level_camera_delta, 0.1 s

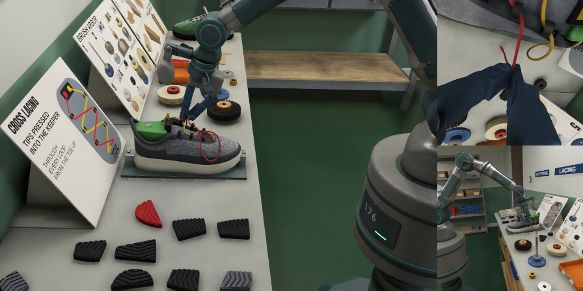R -73 564 1013, -28 96 4, -96 -28 1, 0. Base. Camera 1502, 1 54 84, 100 -2 0

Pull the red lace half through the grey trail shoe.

R500492503498499498499
